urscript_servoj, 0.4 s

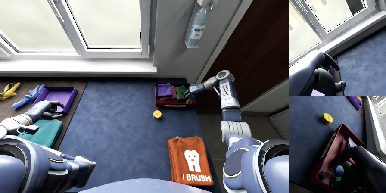R joints 44 50 -38 50 65 -95 -102, 534 -333 74, 9 -1 -100, 6 100 -1, 44, tips 15 18 125, 24 77 126, 7 77 125, -10 41 59, -22 40 54. L joints 67 15 3 109 56 -99 -46, 361 442 198, 34 -15 -93, -94 0 -34, 17, tips 15 -24 124, 15 -70 125, 6 -43 74, -10 -41 66, -22 -40 59. Torso joints 597. Base. Head 0 54. Camera 106 0 689, 58 0 -81, 0 -100 0
servoj([0.7659, 0.8734, -0.6624, 0.8646, 1.1373, -1.6561, -1.7748]) # right
rq_move(137) # right
set_thumb([0.015, 0.018, 0.125]) # right
set_index([0.024, 0.077, 0.126]) # right
set_middle([0.007, 0.077, 0.125]) # right
set_ring([-0.010, 0.041, 0.059]) # right
set_little([-0.022, 0.040, 0.054]) # right
servoj([1.1775, 0.2681, 0.0437, 1.9030, 0.9846, -1.7332, -0.7984]) # left
rq_move(209) # left
set_thumb([0.015, -0.024, 0.124]) # left
set_index([0.015, -0.070, 0.125]) # left
set_middle([0.006, -0.043, 0.074]) # left
set_ring([-0.010, -0.041, 0.066]) # left
set_little([-0.022, -0.040, 0.059]) # left
set_torso([0.597])
set_base([0.000, 0.000, 0.0000])
set_head([-0.0003, 0.9478])

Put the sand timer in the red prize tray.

servoj([0.7662, 0.8740, -0.6615, 0.8691, 1.1372, -1.6590, -1.7710]) # right
rq_move(113) # right
set_thumb([0.016, 0.011, 0.125]) # right
set_index([0.024, 0.081, 0.126]) # right
set_middle([0.007, 0.082, 0.125]) # right
set_ring([-0.010, 0.041, 0.064]) # right
set_little([-0.022, 0.039, 0.058]) # right
rq_move(210) # left
set_thumb([0.015, -0.023, 0.124]) # left
set_index([0.015, -0.069, 0.125]) # left
set_little([-0.021, -0.040, 0.060]) # left
set_base([0.000, 0.000, -0.0002])
